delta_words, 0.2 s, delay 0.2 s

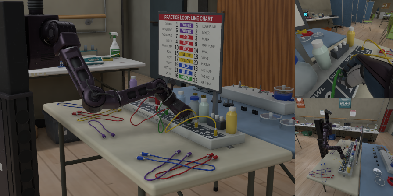R 172 463 1614, 32 79 52, 72 15 -67, 1, tips 12 29 105, 15 48 106, 6 38 52, -8 36 47, -18 35 43. Base. Camera 526, 0 22 97, 100 0 0

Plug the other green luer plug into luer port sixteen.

R right 1 down 9 tipaway 0 close 1t504527487i504474486r500500500l500500500 B500500500
